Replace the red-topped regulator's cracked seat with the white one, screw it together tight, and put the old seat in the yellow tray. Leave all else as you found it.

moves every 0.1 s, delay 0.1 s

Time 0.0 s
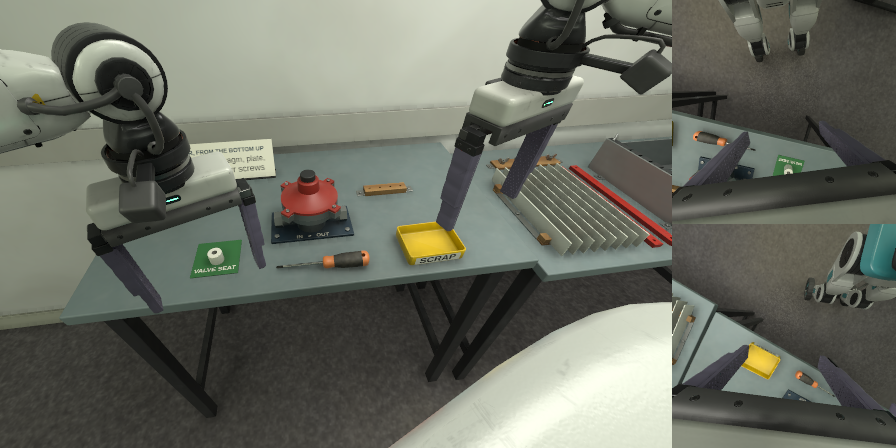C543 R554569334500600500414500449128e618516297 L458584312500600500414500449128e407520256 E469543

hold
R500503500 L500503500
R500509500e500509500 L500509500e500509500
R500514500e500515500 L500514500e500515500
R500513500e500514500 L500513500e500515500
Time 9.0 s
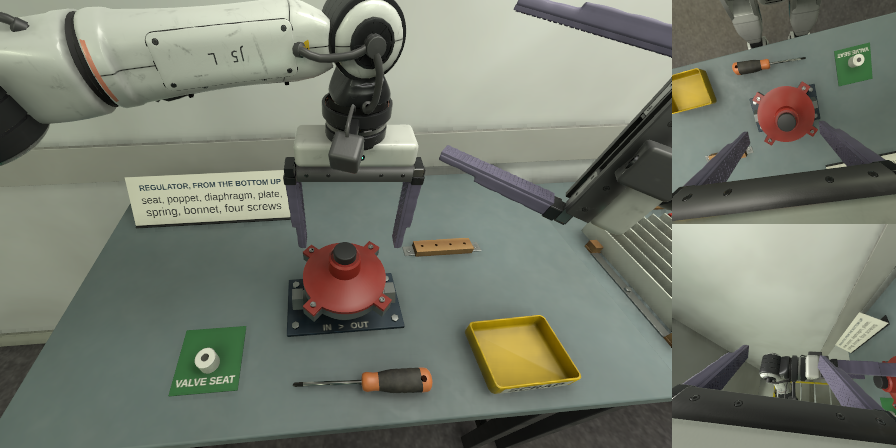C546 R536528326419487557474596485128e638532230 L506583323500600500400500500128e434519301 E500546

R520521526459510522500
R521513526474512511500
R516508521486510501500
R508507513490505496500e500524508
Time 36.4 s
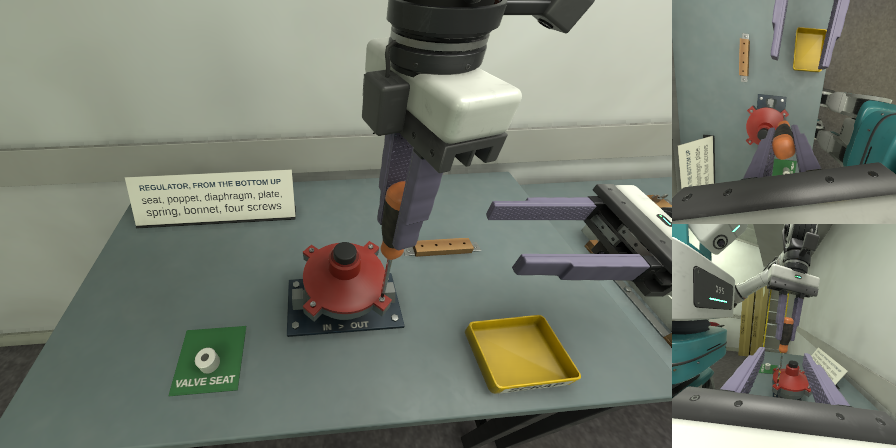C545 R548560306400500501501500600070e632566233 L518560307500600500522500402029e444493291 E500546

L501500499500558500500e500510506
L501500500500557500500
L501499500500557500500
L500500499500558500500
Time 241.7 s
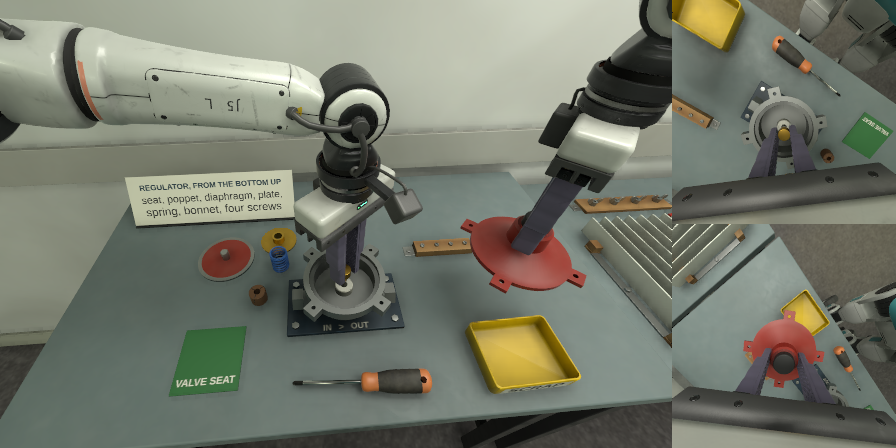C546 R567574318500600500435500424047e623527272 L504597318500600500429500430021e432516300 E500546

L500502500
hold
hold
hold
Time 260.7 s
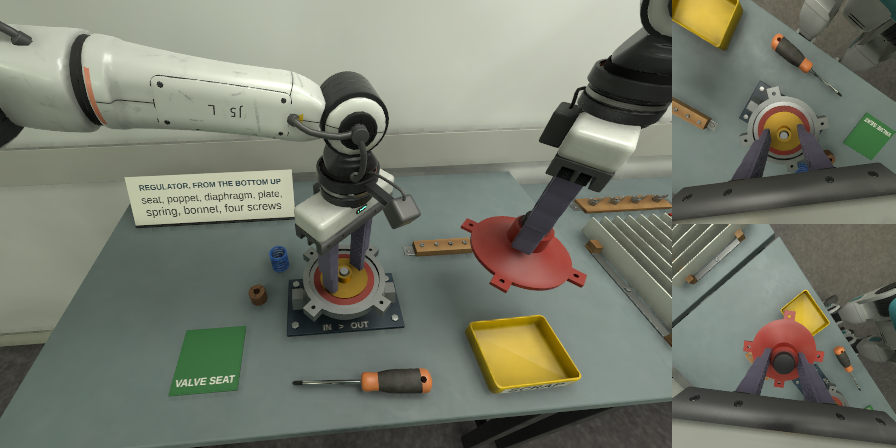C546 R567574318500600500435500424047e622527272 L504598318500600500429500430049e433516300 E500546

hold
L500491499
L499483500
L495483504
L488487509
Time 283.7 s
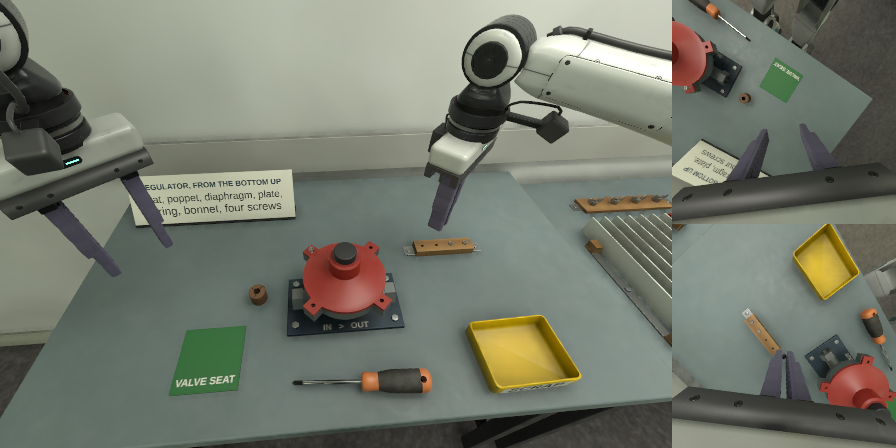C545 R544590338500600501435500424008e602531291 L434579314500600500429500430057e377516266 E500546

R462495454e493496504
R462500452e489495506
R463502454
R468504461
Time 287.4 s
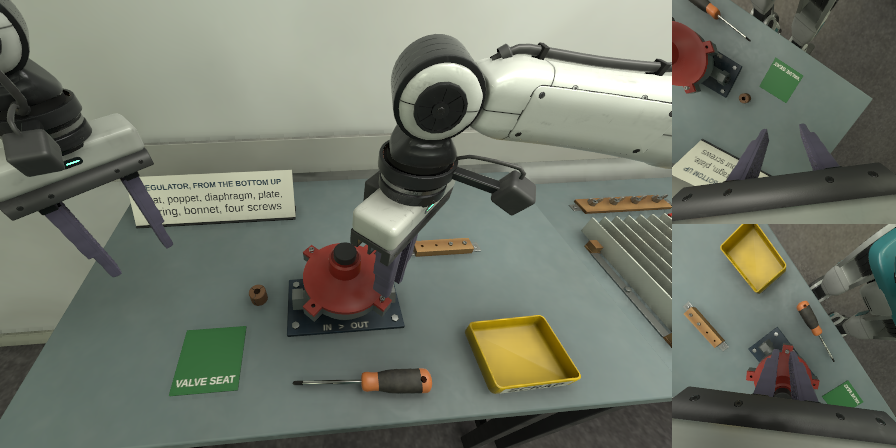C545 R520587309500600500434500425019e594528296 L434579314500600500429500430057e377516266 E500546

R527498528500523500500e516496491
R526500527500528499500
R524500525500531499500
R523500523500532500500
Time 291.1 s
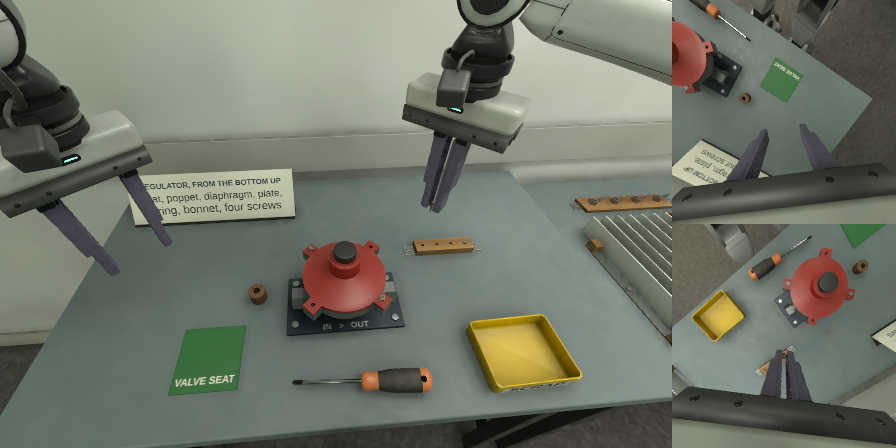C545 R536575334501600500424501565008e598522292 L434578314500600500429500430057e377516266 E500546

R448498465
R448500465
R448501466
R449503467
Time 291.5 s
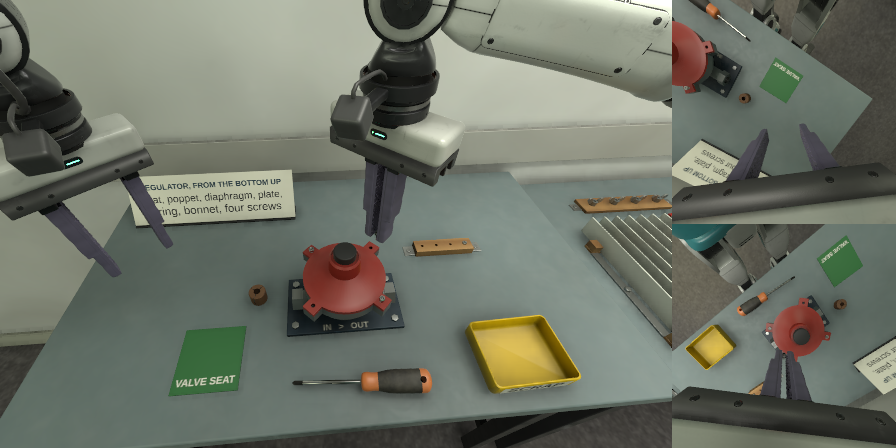C545 R510575316501600500424501565008e581519298 L434579314500600500429500430057e377516266 E500546

R454511469
R462520474e469505506
R476530484e482509504
R489535493
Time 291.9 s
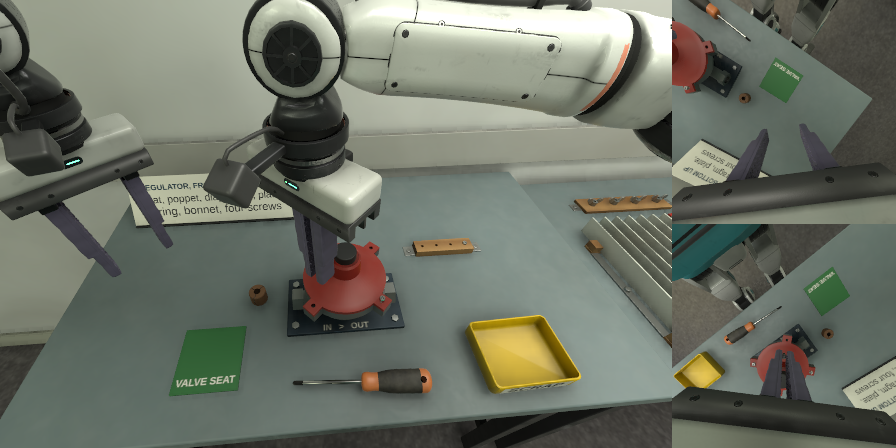C545 R494581306501600500424501565008e569519301 L434579314500600500429500430057e377516266 E500546

R497528498
R500517500500500501500
R500509500
R500505501
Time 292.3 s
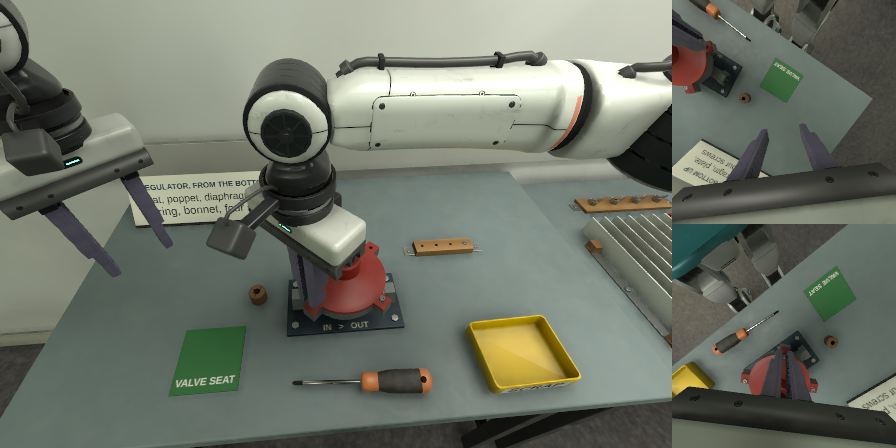C545 R493592305500600500424501565008e567524302 L434579314500600500429500430057e377516266 E500546

hold
R501501500
hold
hold
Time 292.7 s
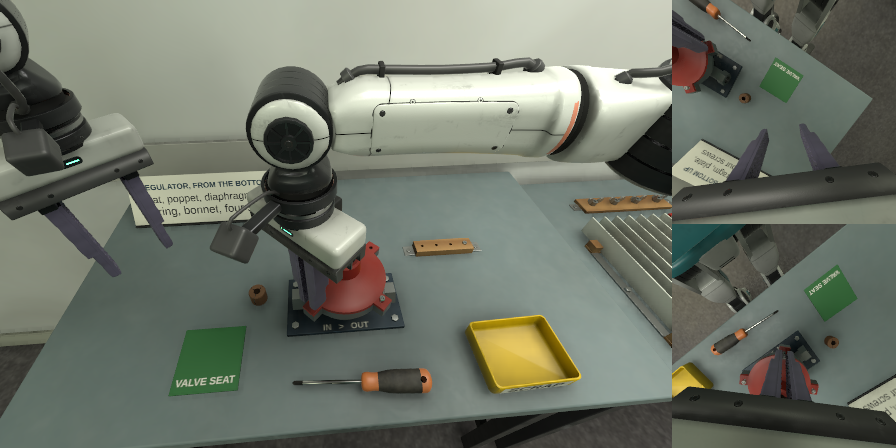C545 R493593305500600500424500565008e568525302 L434579314500600500429500430057e377516266 E500546

hold
R499501500
hold
R500503500
R500504500
R500504500
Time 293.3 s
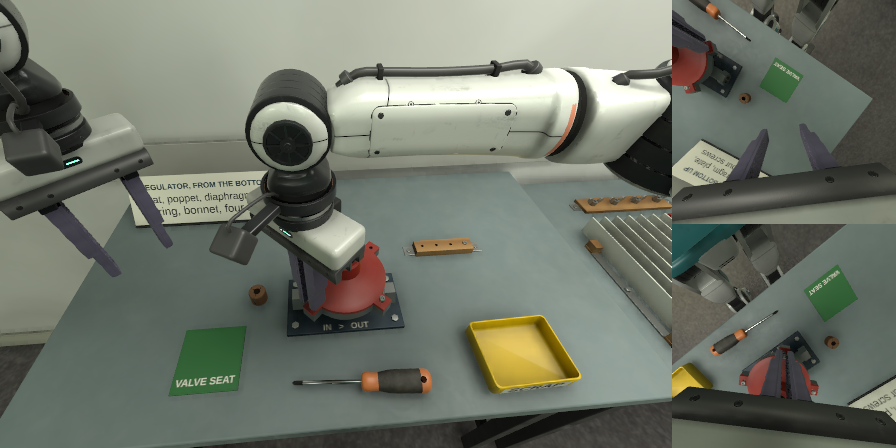C545 R493594305500600500424501565008e567526302 L434579314500600500429500430057e377516266 E500546

R500504500
R500504500
R500504501
hold
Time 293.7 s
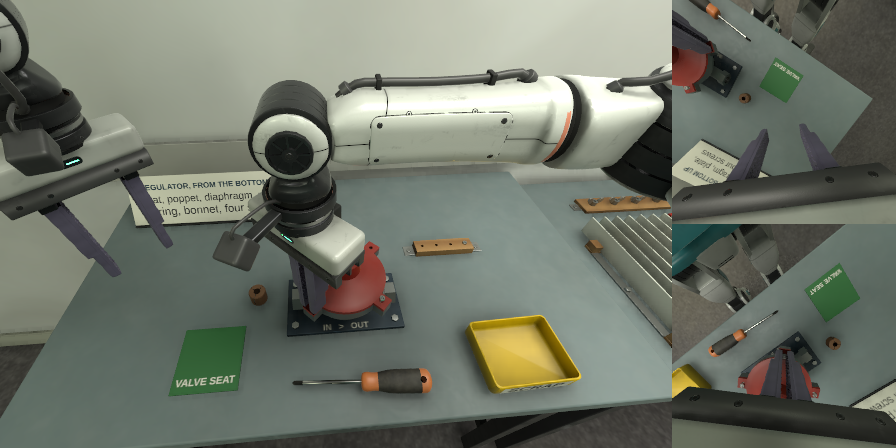C545 R493596305501600500424501565008e567527302 L434579314500600500429500430057e377516266 E500546

R500501500
hold
hold
R500500500500500500511
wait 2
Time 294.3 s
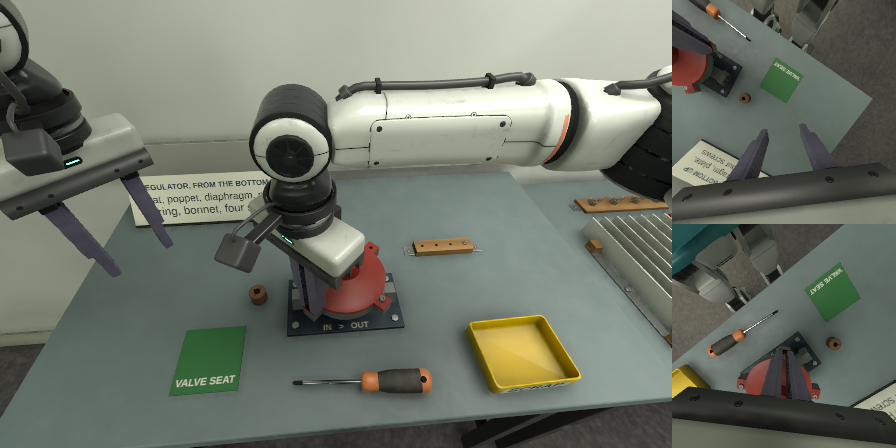C545 R493596305500600500424501565008e567527302 L434579314500600500429500430057e377516266 E500546

hold
hold
hold
R500494500
R500482500
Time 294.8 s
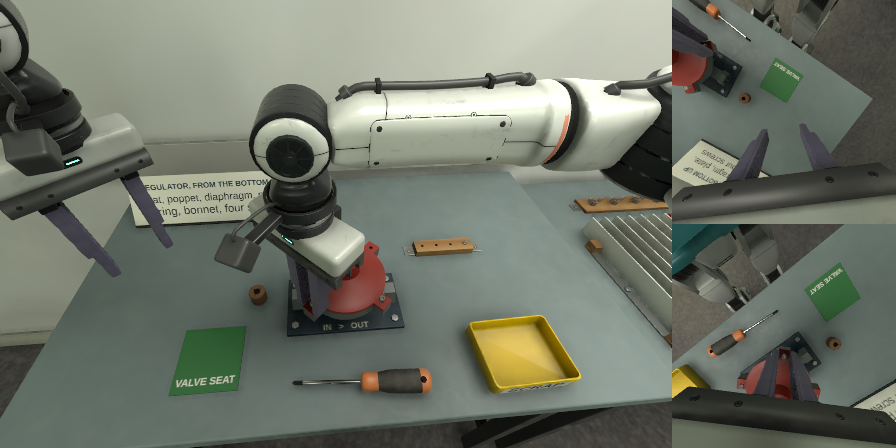C545 R493596305500600500424501565019e567527302 L434579314500600500429500430057e377516266 E500546

R503470502
R507462505
R518466511
R533479519
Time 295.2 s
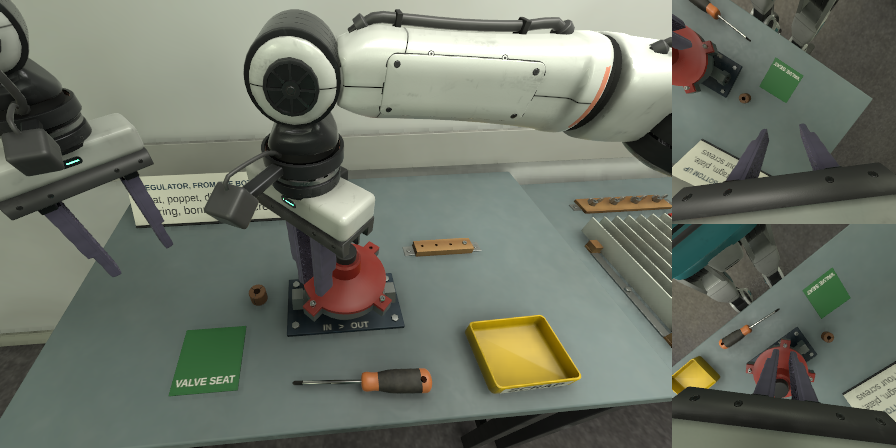C545 R495582306500600500424500565019e569522301 L434579314500600500429500430057e377516266 E500546

R545490527e538497492
R551497532e541502490
R553500533e540504488
R554501533
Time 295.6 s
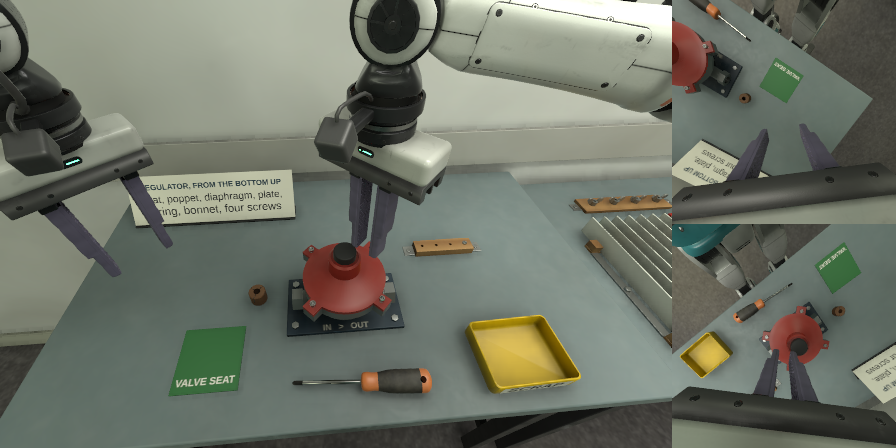C545 R515578319500600500424500565019e584520298 L434579314500600500429500430057e377516266 E500546

R554501533
R554502533
R554506533
R553513532
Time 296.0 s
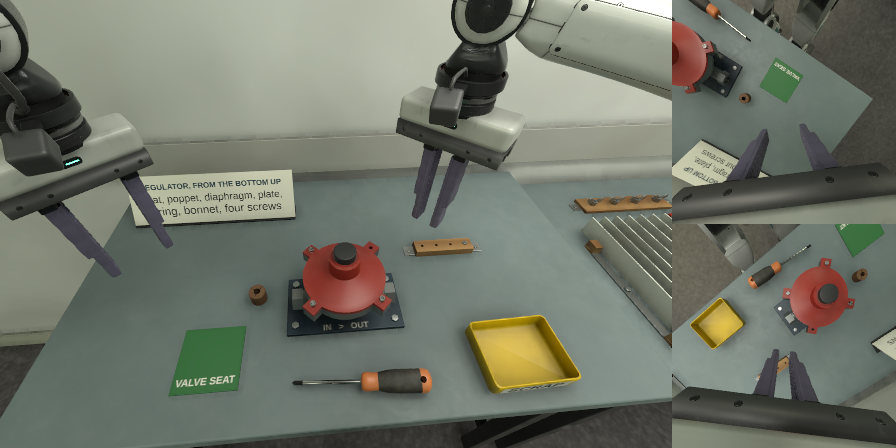C545 R542579335500600499424500565019e601524291 L434579314500600500429500430057e377516266 E500546

R550522531e516510491
R546530529e513510492
R538540524
R530550519
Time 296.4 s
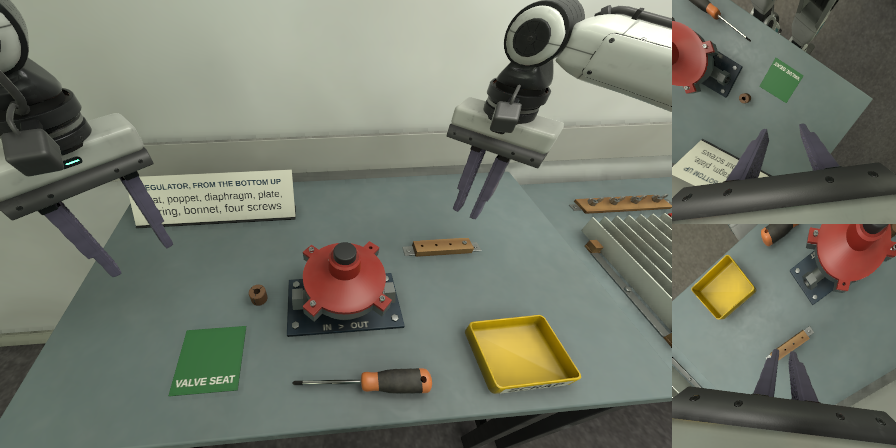C545 R560590346500600499424500565019e606528288 L434579314500600500429500430057e377516266 E500546

R520553513
R510549507
R503537503
R500522501
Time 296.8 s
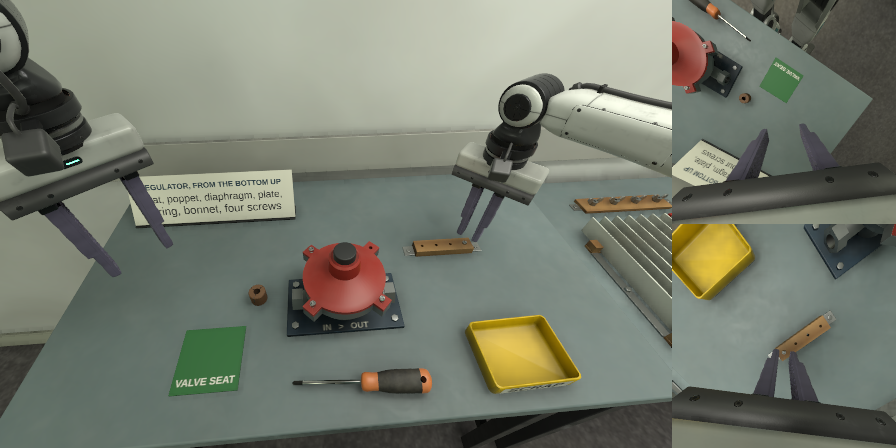C546 R568612351500600499424501565019e607538288 L434579314500600500429500430057e377516266 E500546

R500511500
R500505500
R500503500501500500481
hold
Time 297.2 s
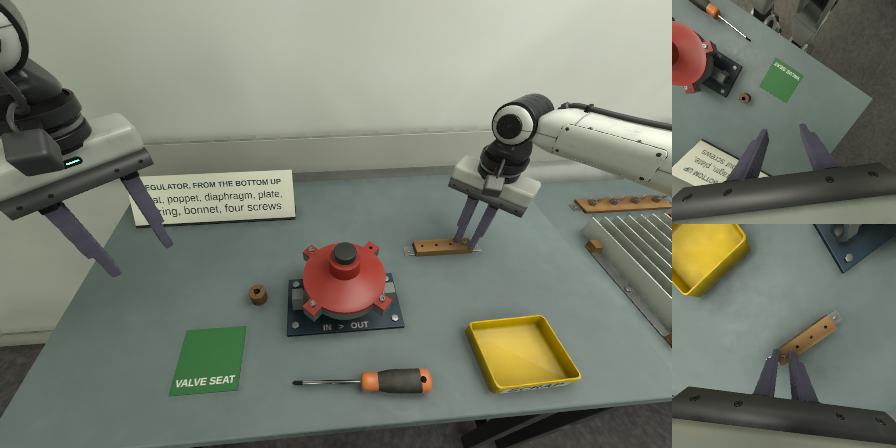C545 R568616351500600500424500565019e607541288 L434579314500600500429500430057e377516266 E500546

hold
hold
hold
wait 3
R500494500
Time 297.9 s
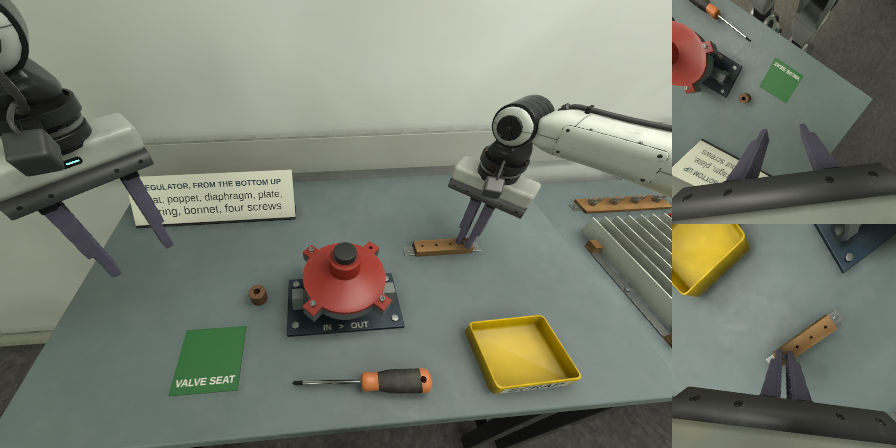C545 R568616351500600500424500565008e607541287 L434579314500600500429500430057e377516266 E500546

R500484500e501490500
R498471499e500483502
R494461498
R485456495
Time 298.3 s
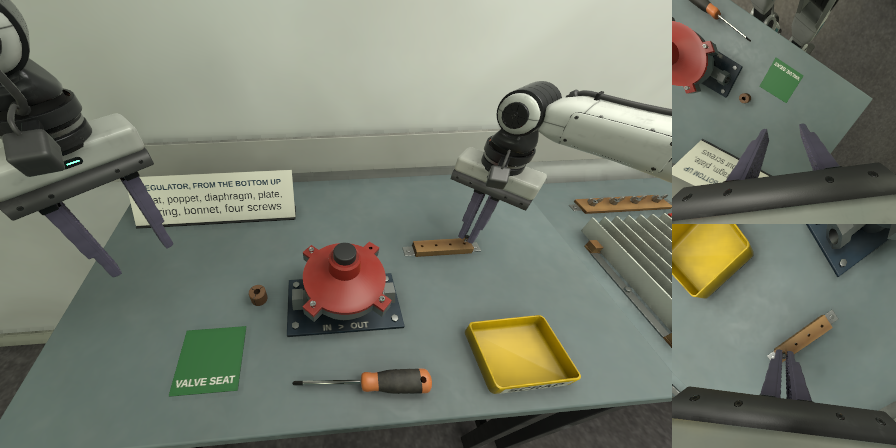C545 R568610351500600501424500565008e608537287 L434579314500600500429500430057e377516266 E500546

R474455491
R461464486
R451475482499500500500
R446487481e479491512
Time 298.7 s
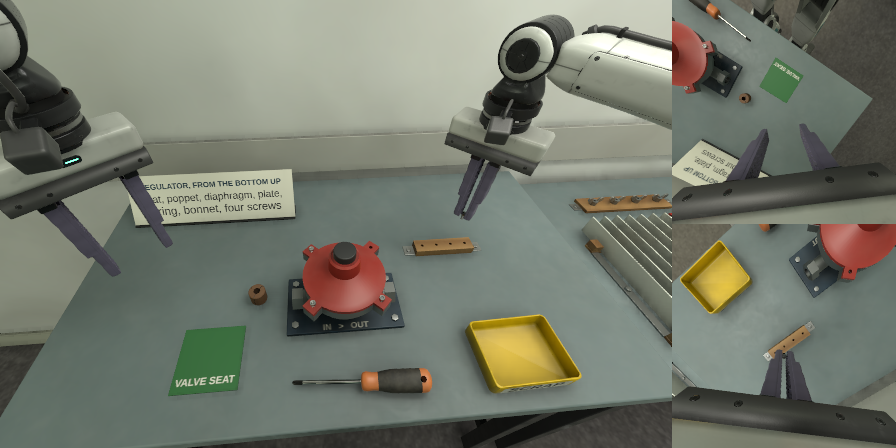C545 R557591347500600501424500565008e605529289 L434579314500600500429500430057e377516266 E500546

R444495480e474492514
R444500479
R445502480
R453504483
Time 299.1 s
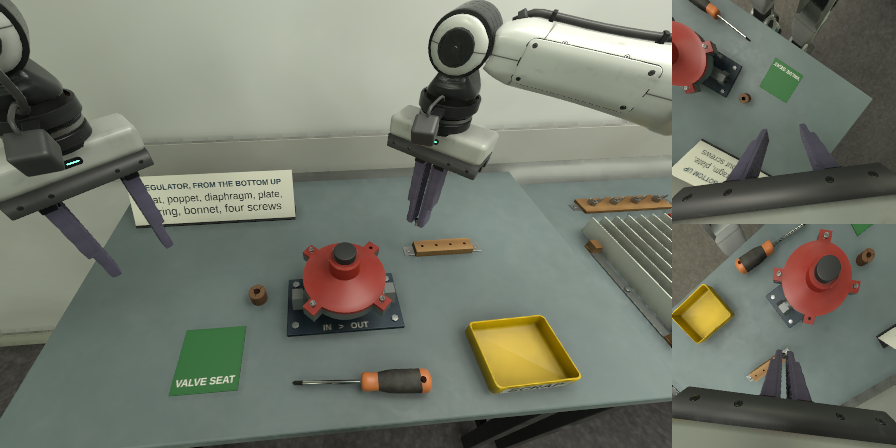C545 R533588338501600500424501565008e593527295 L434579314500600500429500430057e377516266 E500546

R464507487
R479509492
R492510497
R499508500
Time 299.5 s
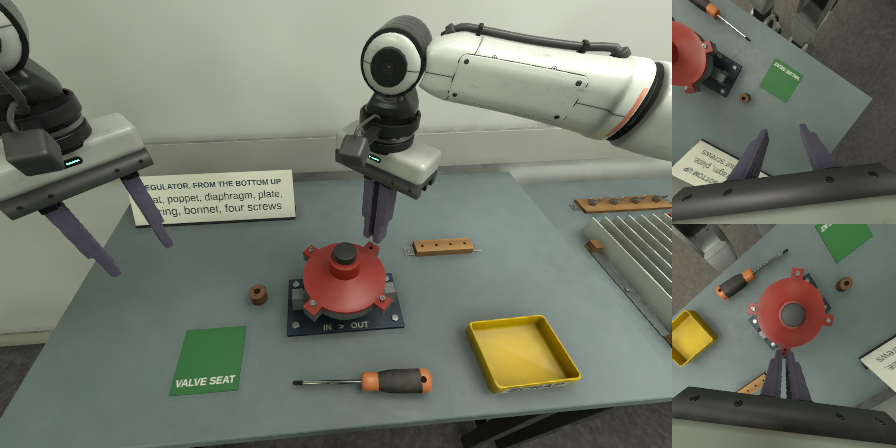C545 R516590332501600500424501565008e583528299 L434579314500600500429500430057e377516266 E500546

R500505500
R500502500
hold
hold
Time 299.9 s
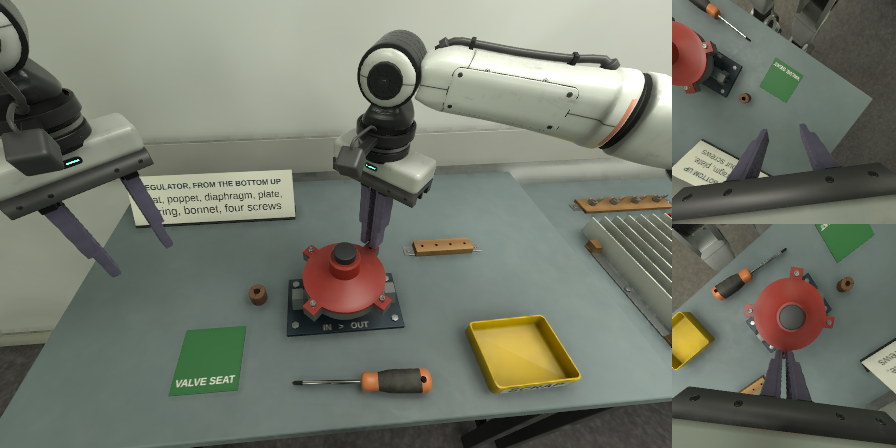C545 R516593332500600500424500565008e583529299 L434579314500600500429500430057e377516266 E500546

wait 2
R500501500
hold
R500503500
R500504500
R500504500
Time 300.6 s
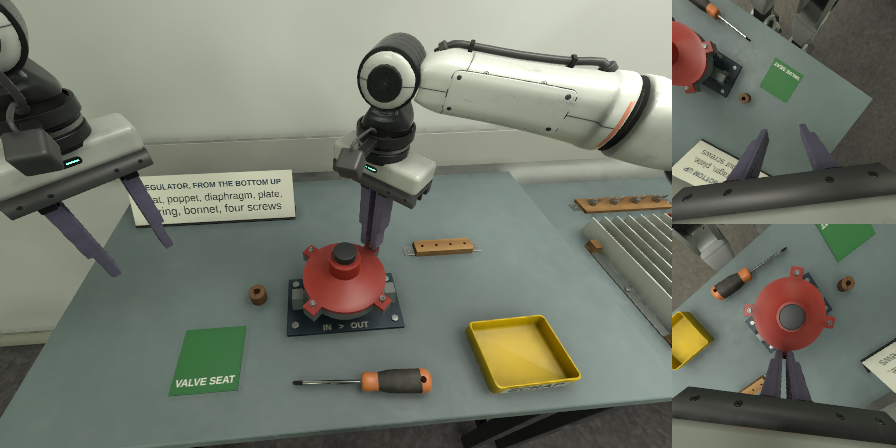C545 R516594332500600500424500565008e583530299 L434579314500600500429500430057e377516266 E500546

R500504500
R500505500
R500504500
R500502500
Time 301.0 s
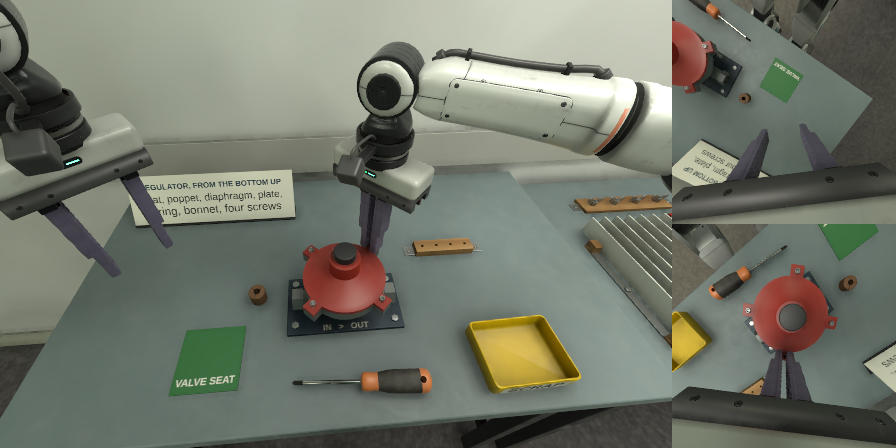C545 R516596332500600500424500565008e583531300 L434579314500600500429500430057e377516266 E500546

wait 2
R500500500500500500511
R500499500
R500490500
R500479500e500487499
R500468500500497500500e498482499
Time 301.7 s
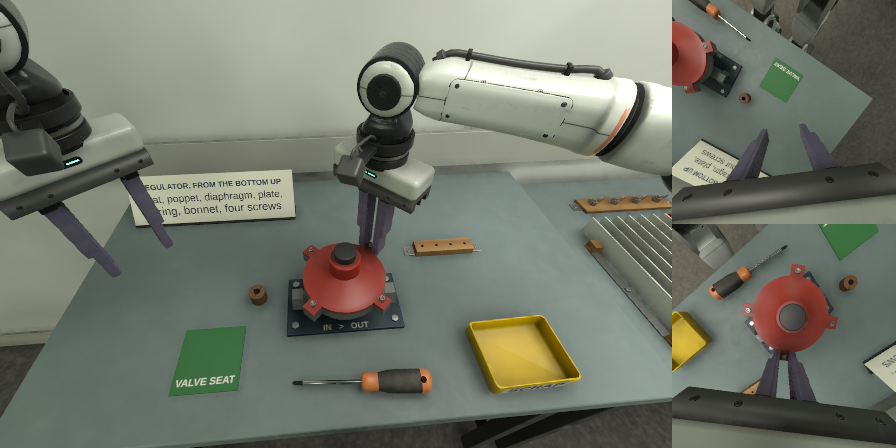C546 R516593332500600500424500565019e583528299 L434579314500600500429500430057e377516266 E500546

R500464498500494500500e499481498
R500470493500489500500
R499480486499484500500
R499491477499478500500
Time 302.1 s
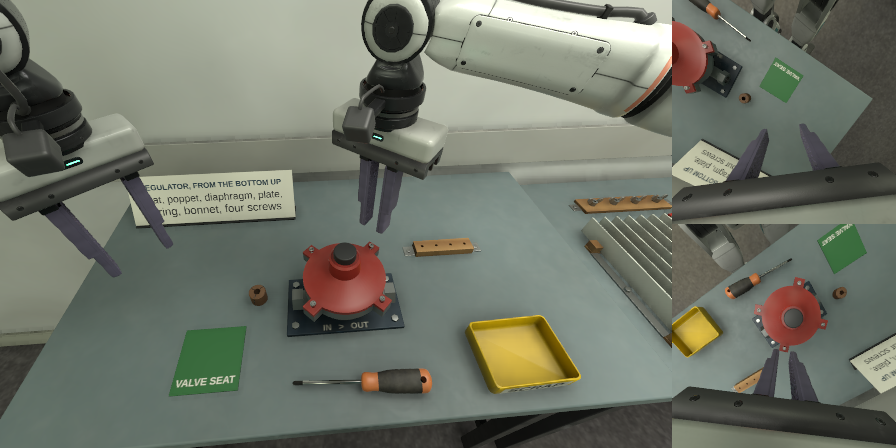C545 R516581331500600500418500557019e583523299 L434579314500600500429500430057e377516266 E500546

R498497471499471500500
R499500470499467500500
R499501471499465500538 L500498500
R499501473499464500500 L500489500
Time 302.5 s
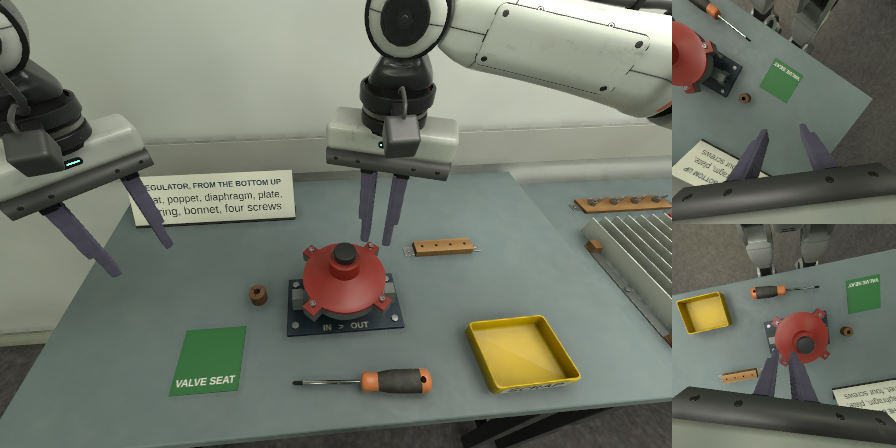C545 R515578319500600500402500519019e586523298 L434579314500600500429500430057e377516266 E500546

R498500474498463500500e503500499 L500477500
R498500474498463500500 L501464500
R499501474499463499500 L503454501500501500507
R499503474499463499500 L511451500500504500500
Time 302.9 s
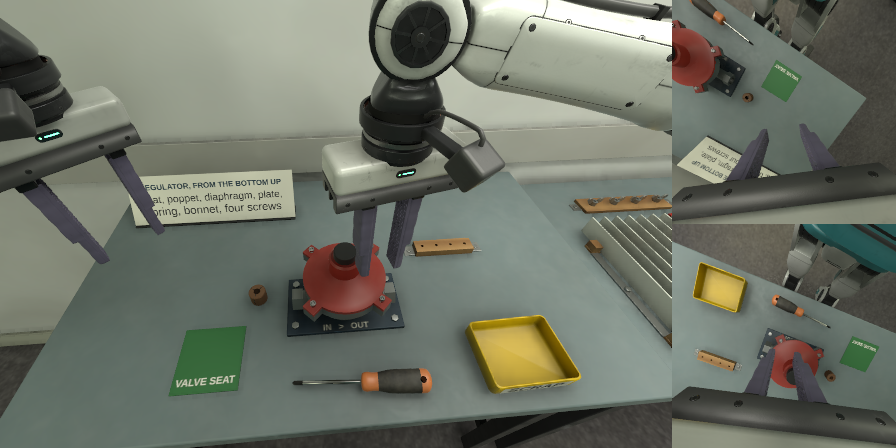C545 R515578308501600498407500464044e587524297 L434569314500600500429500430057e378513266 E500546

R499504474499463500500 L521453499500507500500e518475510
R499507475499464500500 L531459499500510500500e524474514
R499511475499464499500 L538466499500512500500e528476517
R499516476499465499500 L542474499500513500500e531479519
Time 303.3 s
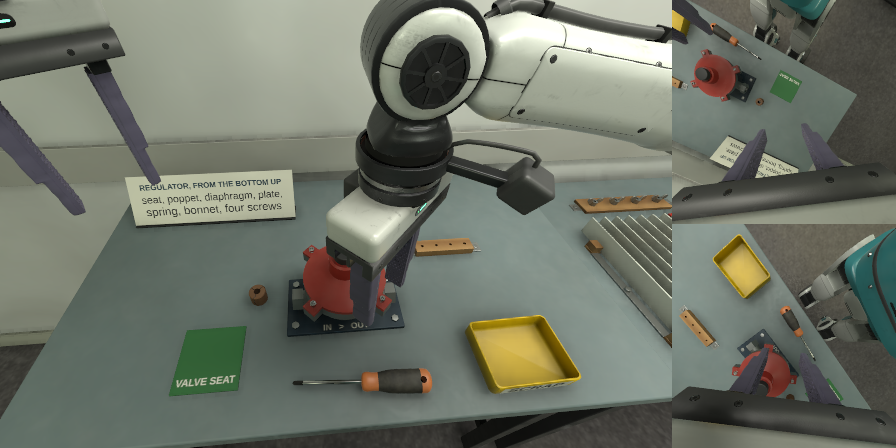C545 R514580296502600499441500419057e587526298 L443549313500600500422500437064e385503270 E500546

R499521478499467499500 L545479499500514500500e533482519
R499528482499471499500 L547484499500516500500e535484518
R500534487500476500500 L547487499500516500500
R500537493500485500500 L548489499500516499500
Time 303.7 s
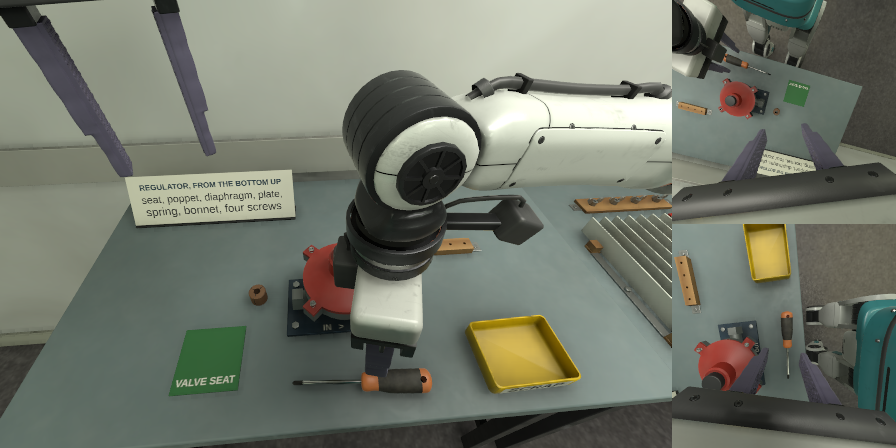C545 R514590287505600499487500401057e584532299 L462539313500600500410500456064e400494278 E500546

R500536498500494500500 L549491499500516499500
R500527500 L549493499500516499500
R500517500 L550495498500515500500e543492510
R500509500 L551496498500513500500e545492507
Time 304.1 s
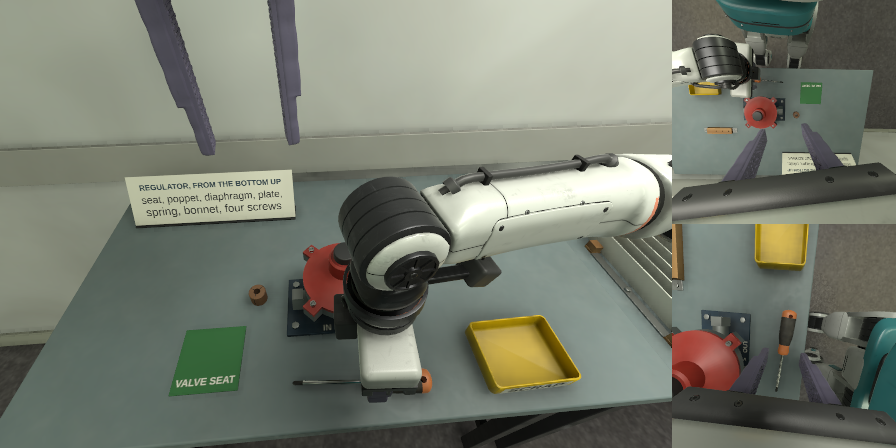C546 R514604285505600500501500400057e584541299 L484535312500600500402500479064e418491285 E500546

R500505500 L551496498501512499500e546495505
L550498499501510499500e546499503
L548499499500507499500e546500500
L539500499
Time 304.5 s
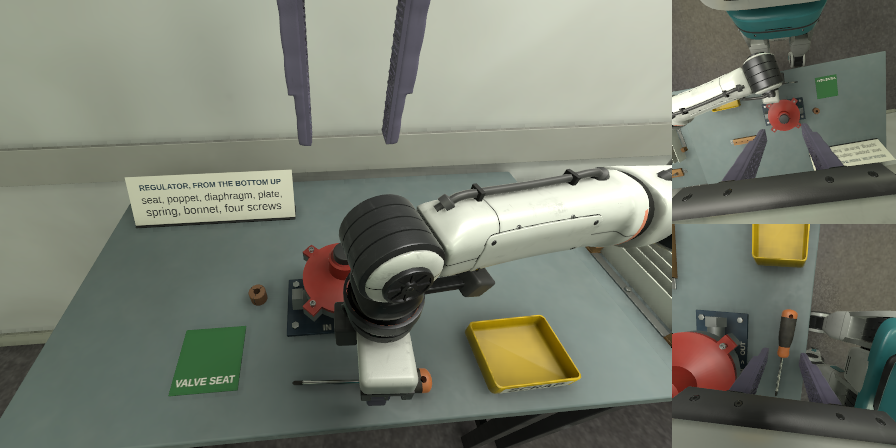C545 R514607285505600500501500400057e584542299 L506533311500600500400500497064e439488288 E500546

R500500500 L526500500501501500500
L512500500
L503500500
L500499501500500499500
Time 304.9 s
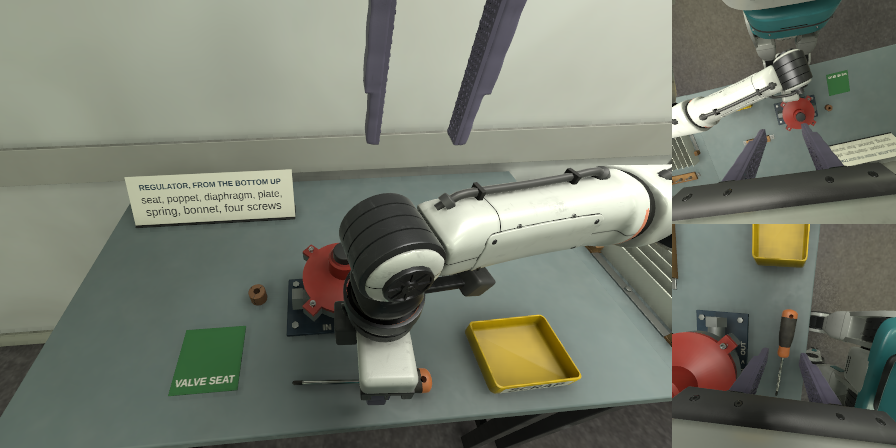C545 R514607285505600500501500400057e584542299 L519533311499600500400499501064e452488287 E500546

hold
hold
R500507500
R500515500
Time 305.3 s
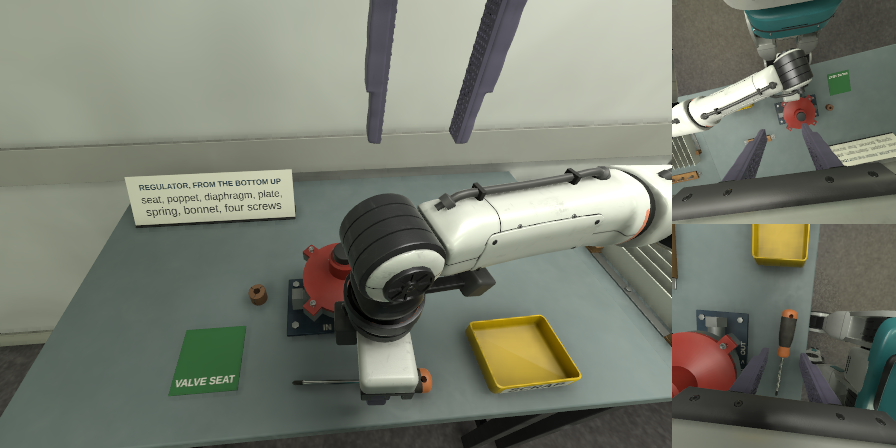C545 R514607285505600500501500400057e584542299 L519533311500600500400500501064e452488287 E500546

R500521500
R500524500500501500500
R500520500
R500514500500501500460
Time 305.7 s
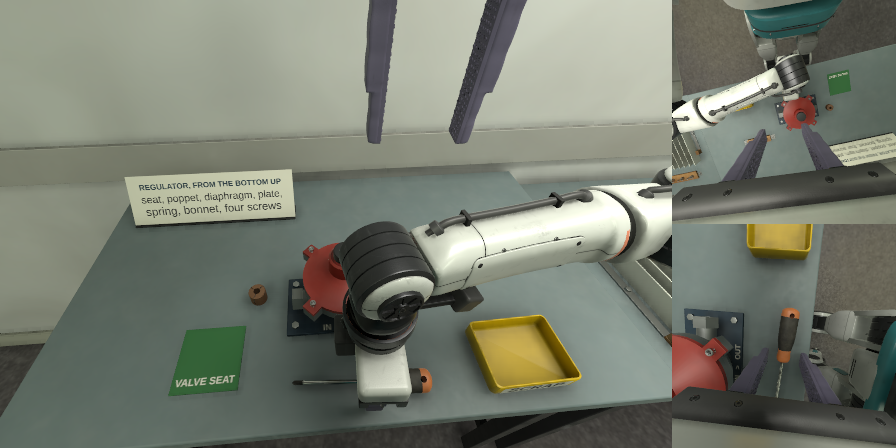C545 R514615285505600500500500400057e584547298 L519533311500600500400500501064e452488287 E500546

R499507500500500501460
R499503500500500501460
R500501500500500500460
R500500500500500500468
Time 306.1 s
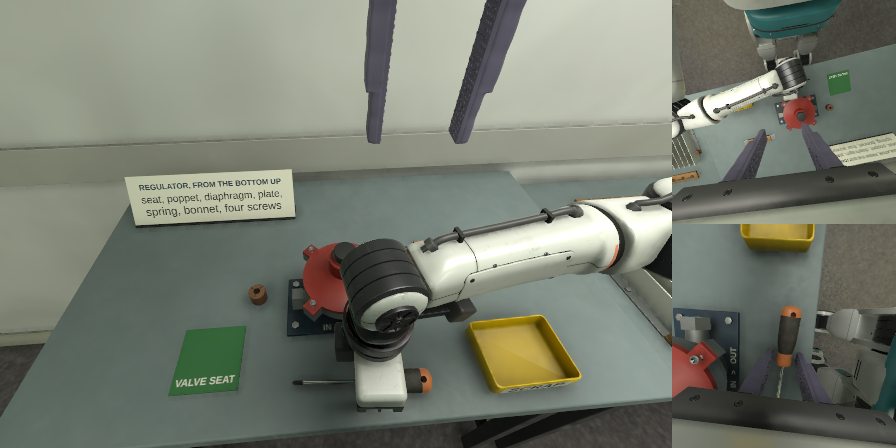C545 R513619285504600500500500400032e585549298 L519533311500600500400500501064e452488287 E500546

hold
hold
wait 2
R501491500
R503482500
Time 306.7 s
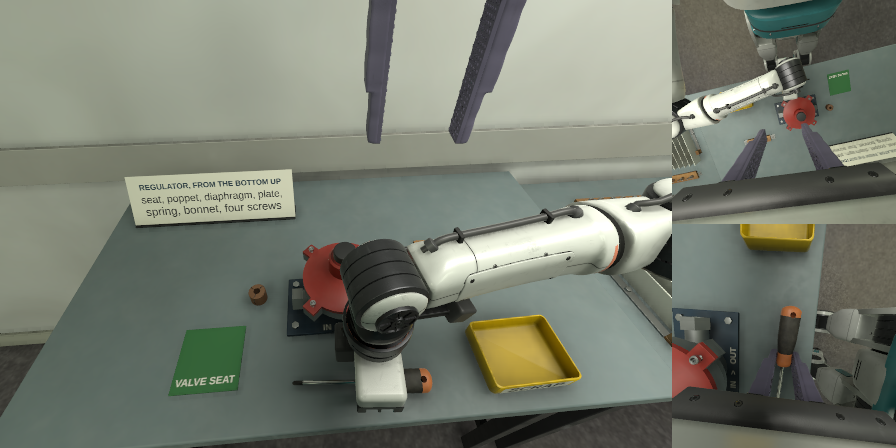C546 R514618285504600500500500400027e585549298 L519533311500600500400500501064e452488287 E500546

R512476501
R522473501e522480494
R533472501
R540471502
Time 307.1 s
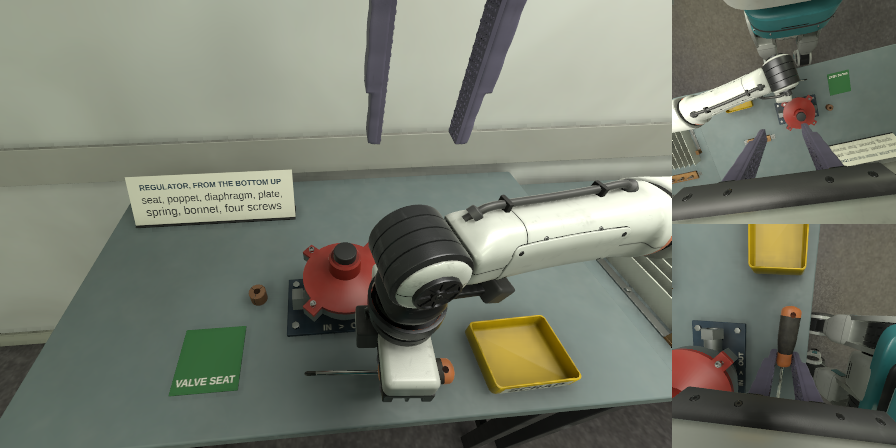C546 R521608285504600500500500400027e590543297 L519533311500600500400500501064e452489287 E500546

R540473502500502499500
R538476502500506499500
R534479502499515499500
R532481502499524499500
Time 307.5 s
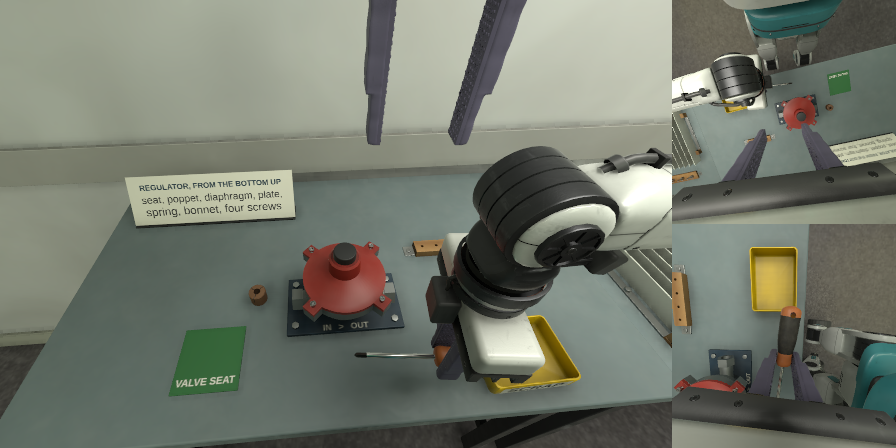C545 R539596286504600500488500401027e612535284 L519533311500600500400500501064e451489287 E500546

R528483502500530499500
R524485501500533500500
R522487501500534500500
R520487501500535499500
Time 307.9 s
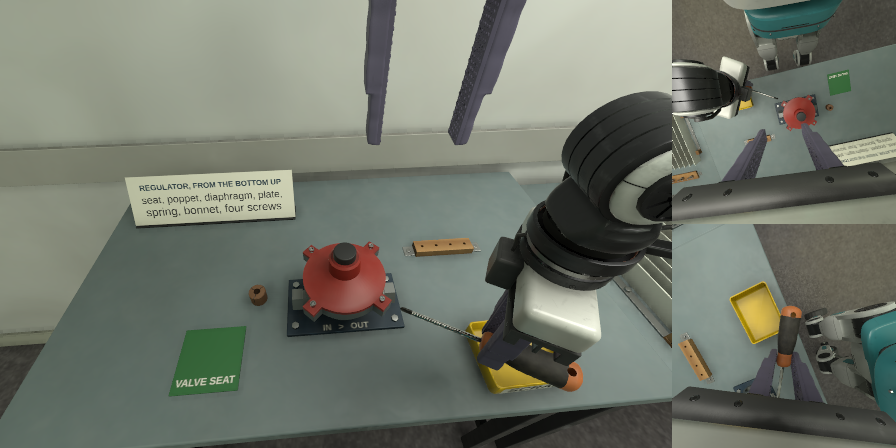C545 R550590286503600498448500414027e620533276 L519533311500600500400500501064e451489287 E500546

R518487502499536499500e512490483
R516487503498536499500
R515486502496536498500
R513485502493536497500
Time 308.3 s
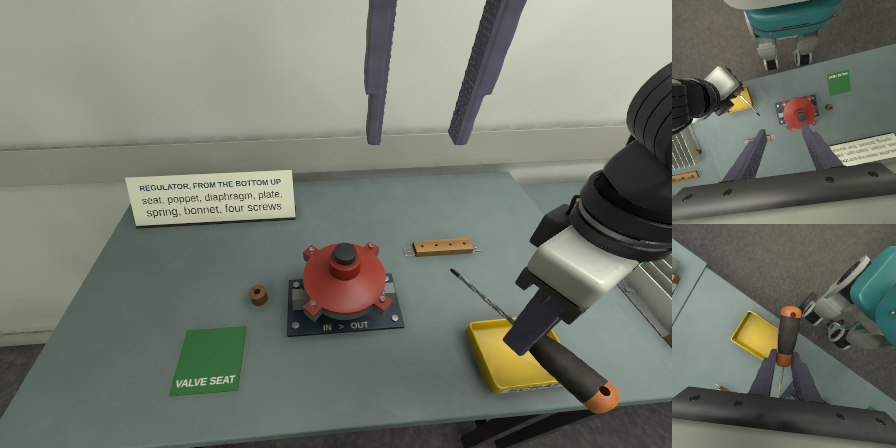C545 R557584287502600494411499454027e626530268 L519533311500600500400500501064e451489287 E500546

R509485503490535497500
R504485504487534498500
R498485504484533500500
R492485505483533502500
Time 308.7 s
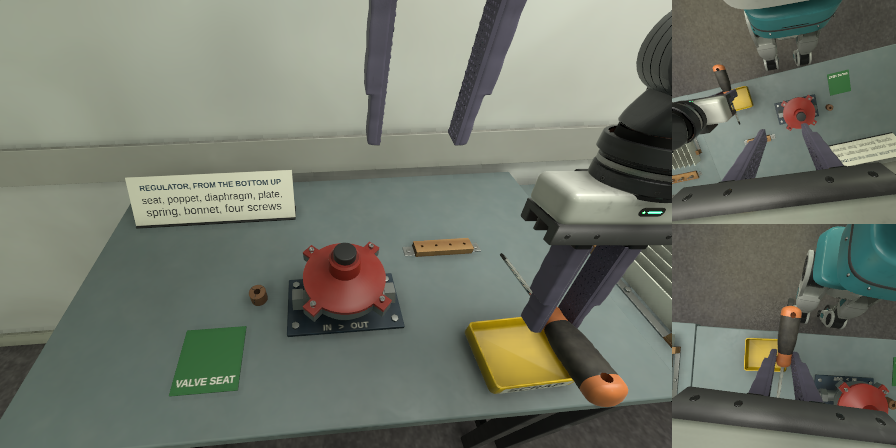C545 R561577289498597476400499506027e626528268 L519533311500600500400500501064e451489287 E500546

R486487505482532505500
R482489505481531508500e501503499
R480491506481531511500e505504493
R478491507483530513500
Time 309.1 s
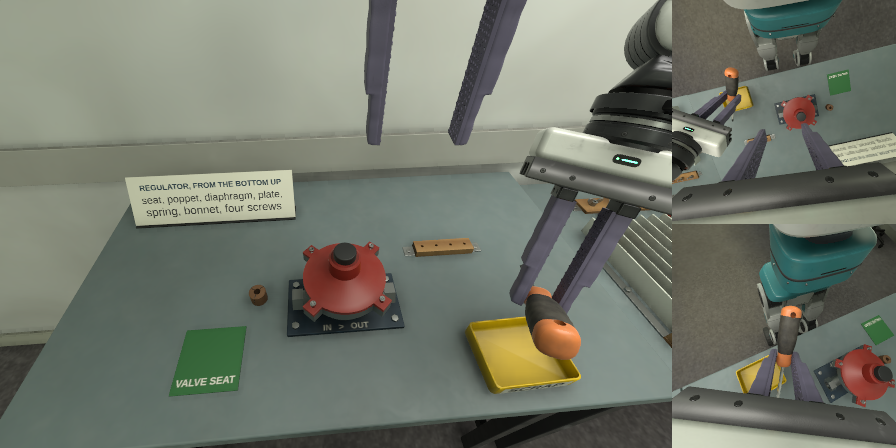C546 R554572291473585456415500553027e625529269 L519533311500600500400500501064e451489287 E500546

R477491507484529515500
R476491508485529518500
R475491509486528521500
R475490510488527523500
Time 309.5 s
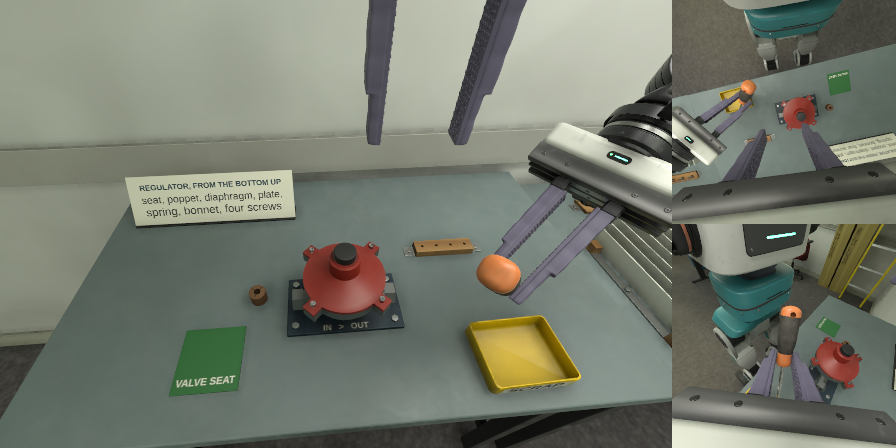C546 R544568294434562458447500585027e629533262 L519533311500600500400500501064e451489287 E500546

R475490512490526524500
R476490512493523524500
R481493509496517518500
R487496506498510511500
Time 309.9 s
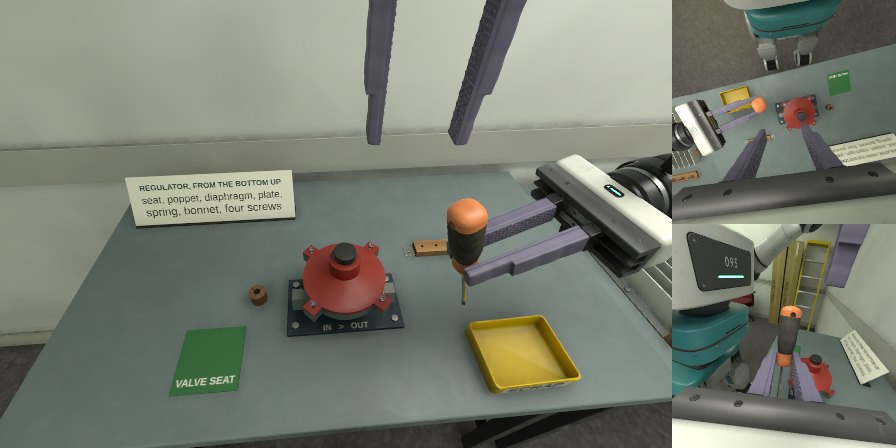C545 R533564300406529482481500598027e635539249 L519533311500600500400500501064e451489287 E500546

R490497505499506508500
R490497504500506508500e500514494
R490497504500506508500e500522492
R491497504499506508500e499521493 L500500499
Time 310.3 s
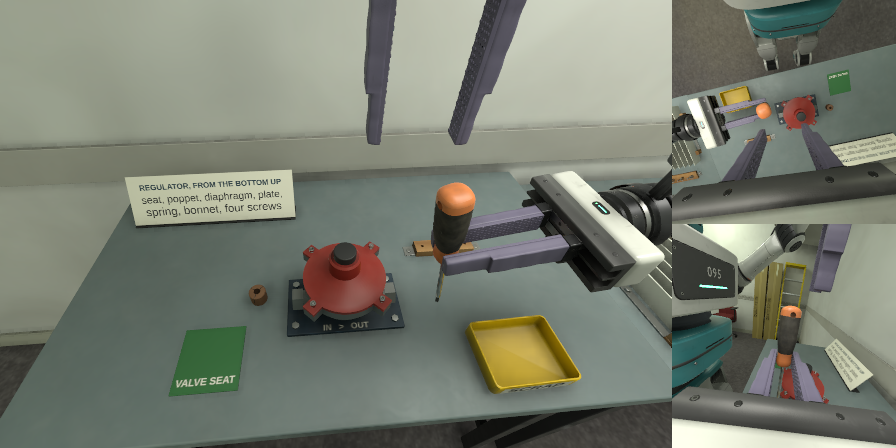C546 R528562302402516492492500600027e636542245 L519533311500600500400500501064e452488287 E500546

R484497506499506510500e496525498
R475496509500505512500e492531506
R475496509500503509500e490528511
R481498507e492520509
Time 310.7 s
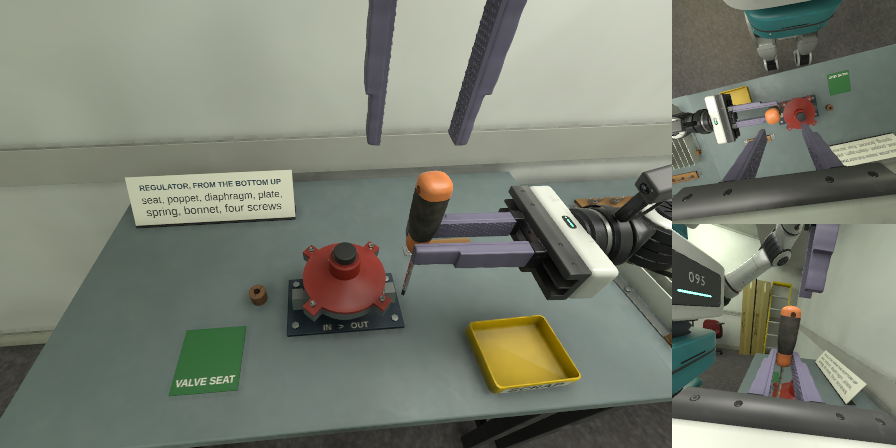C545 R520561305400501500500500600027e634554245 L519533311500600500400500501064e451488287 E500546

R489499503e494513506
R495500501e497508502
R498500501e498505500
Re498505500
